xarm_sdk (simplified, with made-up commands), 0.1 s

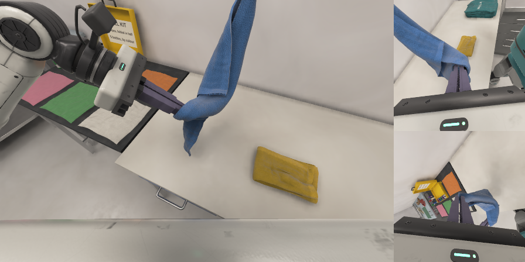R 538 -122 1300, 44 42 -79, -78 -25 -57, 4. L 379 29 1100, 4 -75 -67, -100 0 -6, 3. Base. Head 0 54. Camera 143 0 1351, 58 0 -81, 0 -100 0
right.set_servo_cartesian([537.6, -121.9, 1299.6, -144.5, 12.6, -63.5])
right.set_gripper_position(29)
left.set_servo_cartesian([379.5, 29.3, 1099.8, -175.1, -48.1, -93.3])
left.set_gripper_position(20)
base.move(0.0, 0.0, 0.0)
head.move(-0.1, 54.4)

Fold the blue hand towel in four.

right.set_servo_cartesian([533.0, -132.7, 1283.9, -148.5, 14.9, -67.9])
right.set_gripper_position(0)
left.set_servo_cartesian([382.4, 52.4, 1128.6, -174.2, -42.0, -94.0])
left.set_gripper_position(0)
base.move(-0.3, 0.0, 0.0)
head.move(0.1, 54.4)
